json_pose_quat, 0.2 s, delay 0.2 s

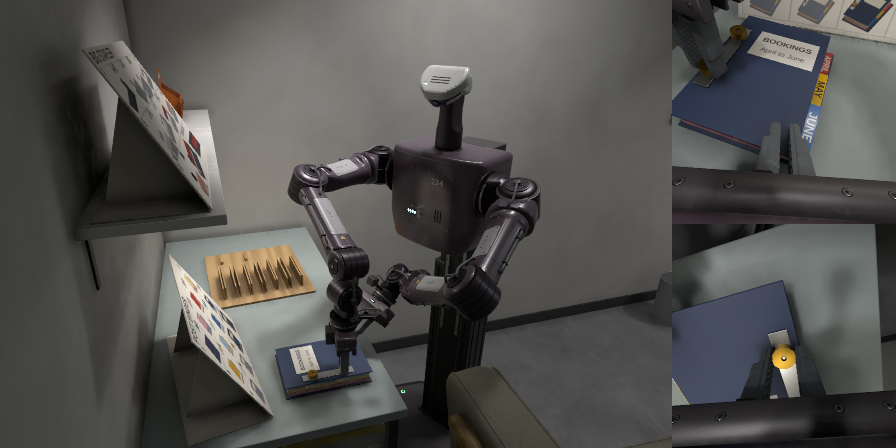R 477 33 57, 0 0 -100, 61 79 0, 22. L 369 -47 52, 78 -16 -61, -20 -98 0, 7. Base. Camera 1114 687 834, -63 -67 -40, -73 68 0
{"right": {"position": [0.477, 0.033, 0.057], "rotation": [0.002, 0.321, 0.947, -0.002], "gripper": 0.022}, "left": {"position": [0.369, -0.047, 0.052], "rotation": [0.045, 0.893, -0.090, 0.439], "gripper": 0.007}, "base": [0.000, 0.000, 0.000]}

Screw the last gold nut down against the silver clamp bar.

{"right": {"position": [0.477, 0.034, 0.056], "rotation": [0.001, 0.714, 0.700, 0.001], "gripper": 0.000}, "left": {"position": [0.370, -0.046, 0.048], "rotation": [0.044, 0.895, -0.092, 0.435], "gripper": 0.009}}
